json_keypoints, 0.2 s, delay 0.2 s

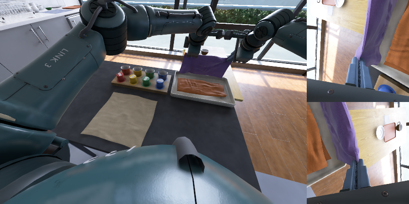R 682 -225 935, 63 1 -77, 77 0 63, 2. L 682 -35 936, 64 0 -77, -77 1 -64, 2. Base. Head 14 49. Camera 105 19 1177, 64 16 -75, 25 -97 0
{"right": {"points": [606.1, -225.6, 1027.8, 673.8, -224.9, 928.1, 690.8, -224.9, 942.1]}, "left": {"points": [605.4, -34.0, 1028.3, 673.9, -34.5, 929.2, 690.7, -34.7, 943.2]}, "base": [0.0, 0.0, 0.000], "head": [0.250, 0.850]}

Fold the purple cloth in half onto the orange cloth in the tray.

{"right": {"points": [603.8, -225.8, 1022.7, 672.8, -225.2, 924.0, 688.2, -225.3, 936.8]}, "left": {"points": [603.8, -34.4, 1023.5, 673.2, -34.8, 925.1, 688.5, -35.0, 937.9]}, "base": [0.0, 0.2, 0.000], "head": [0.253, 0.849]}
